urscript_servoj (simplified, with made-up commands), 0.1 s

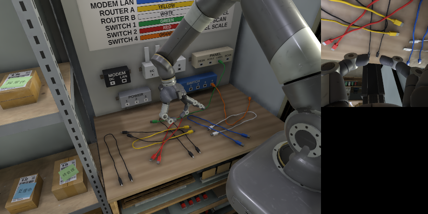R joints 13 44 18 100 -37 65 92, 546 -6 127, -27 -7 -96, -5 -100 9, 21, tips 0 -23 158, 30 125 157, 0 21 160, -30 124 157. Torso joints 885. Base. Camera 2 438 711, 68 -44 -59, -56 -82 -4
servoj([0.2197, 0.7668, 0.3185, 1.7434, -0.6480, 1.1391, 1.5994])
rq_move(220)
set_thumb([0.000, -0.023, 0.158])
set_index([0.030, 0.125, 0.157])
set_middle([0.000, 0.021, 0.160])
set_ring([-0.030, 0.124, 0.157])
set_torso([0.885])
set_base([0.000, 0.000, 0.0000])

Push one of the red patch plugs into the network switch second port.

servoj([0.1691, 0.7623, 0.3013, 1.8020, -0.4939, 1.0046, 1.9222])
set_ring([-0.030, 0.125, 0.157])
